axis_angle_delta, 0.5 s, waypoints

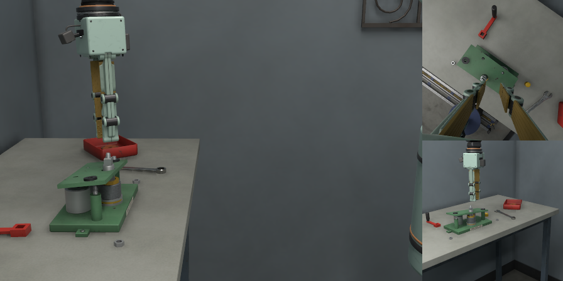R 538 -674 175, 2 6 -100, -45 -89 -6, 44. Base. Camera 1315 198 440, -78 -58 -25, -60 80 0

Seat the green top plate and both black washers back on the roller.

position: 8.4 4.9 0.0; rotation: 0.04 -0.10 0.99 46.7
base: 0.0 0.0 0.0
